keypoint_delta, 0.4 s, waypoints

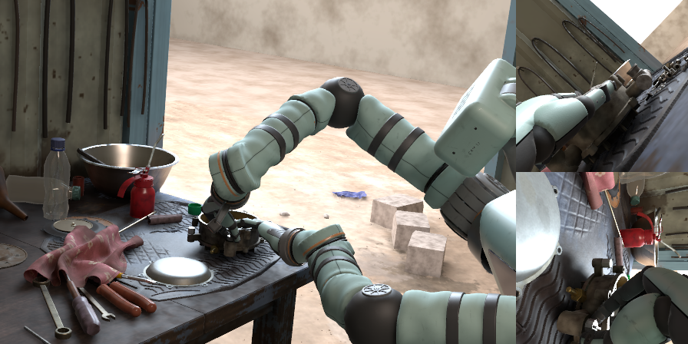R -5 490 1444, 42 82 38, -67 0 74, 3, tips 12 28 105, 13 52 106, 5 36 62. L 39 536 1469, -41 78 47, 52 62 -58, 20, tips 58 -74 73, 25 -103 96, 4 -110 101. Camera 545, 2 25 97, 100 -9 0

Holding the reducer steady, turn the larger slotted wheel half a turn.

R499502501497500503503500496t504528486i506473485m500500495 L497509505497497501512517485t500500500i498534509m500501501
